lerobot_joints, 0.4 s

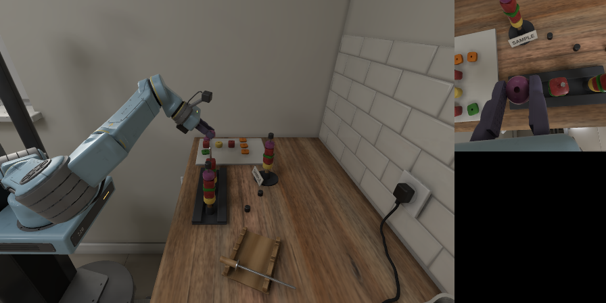R joints 43 74 114 113 102 -105 101, 616 63 204, 75 5 -66, 7 -100 0, 28. Torso joints 497. Camera 669 -560 503, 0 87 -50, 100 0 1
{"j1.pos": 43.2, "j2.pos": 74.0, "j3.pos": 113.7, "j4.pos": 112.9, "j5.pos": 102.4, "j6.pos": -105.2, "j7.pos": 100.8, "grip.pos": 38, "t1.pos": 497.3}

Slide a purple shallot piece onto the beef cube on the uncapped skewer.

{"j1.pos": 51.3, "j2.pos": 73.5, "j3.pos": 115.9, "j4.pos": 118.6, "j5.pos": 105.4, "j6.pos": -105.9, "j7.pos": 103.2, "grip.pos": 32, "t1.pos": 497.6}
